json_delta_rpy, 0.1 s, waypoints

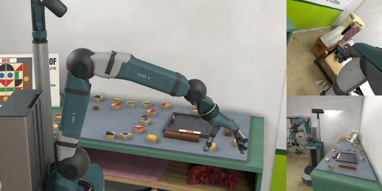R 564 11 202, 0 0 -100, 100 0 0, 96, tips 15 -12 123, 21 106 124, 4 106 125. Base. Camera 254 -1222 821, 3 94 -33, 100 -2 2

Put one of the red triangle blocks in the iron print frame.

{"arm": {"position": {"x": 0.3, "y": 0.0, "z": -0.2}}, "base": {"forward": -89.1, "left": 0.0, "turn_left": 0.0}}
